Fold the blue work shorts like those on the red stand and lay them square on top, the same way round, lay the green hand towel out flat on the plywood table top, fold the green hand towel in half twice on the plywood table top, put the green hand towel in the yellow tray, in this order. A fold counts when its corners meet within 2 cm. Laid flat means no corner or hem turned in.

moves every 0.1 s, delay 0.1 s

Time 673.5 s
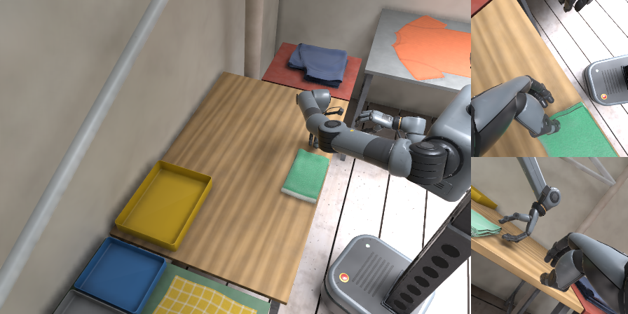C549 R640788544442577528431436533023t517527624i525567624m506567625r486567621e754748475 L590795524483573434473432432037t517480624i526427625m506427625r485427621e578714459

L502488505
L501487504
L501487503
L501488502
L500491501500500499500
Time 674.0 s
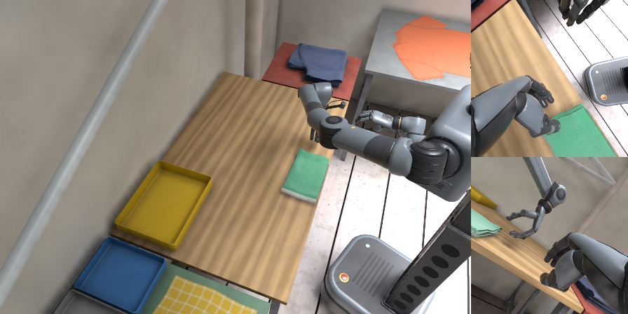C549 R640788544442577528431436533023t517527624i525567624m506567625r486567621e754748475 L591788526483573434474432432037t517480624i526427625m506427625r485427621e579711460

L500493501
hold
hold
hold
B498500504
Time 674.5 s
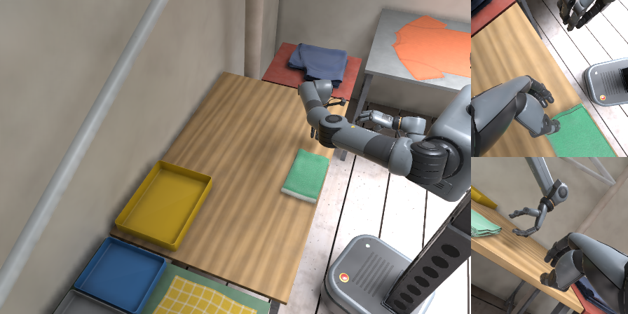C549 R640788544442577528431436533023t517527624i525567624m506567625r486567621e754748475 L591786527484573434473432432037t517480624i526427625m506427625r485427621e578710460

B492500516
B483500534
R500499498 L500498497 B475499551
B470498562
R500498497 L500499497 B468498567
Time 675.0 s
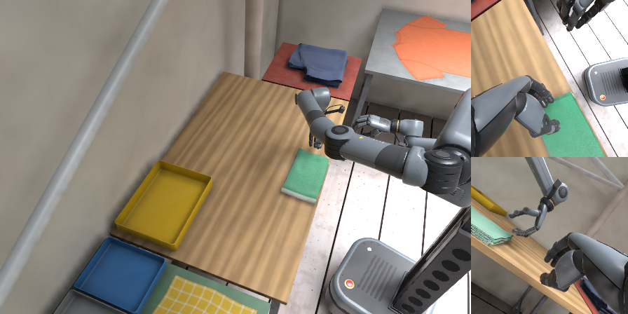C549 R634788534440577522428436525023t517527624i525567624m506567625r486567621e755748477 L587786511491573432481432430037t517480624i526427625m506427625r485427621e581710447

L500500499 B468498565
B470498559
B475499549
B482499534
R500501501 L500501502 B491500516
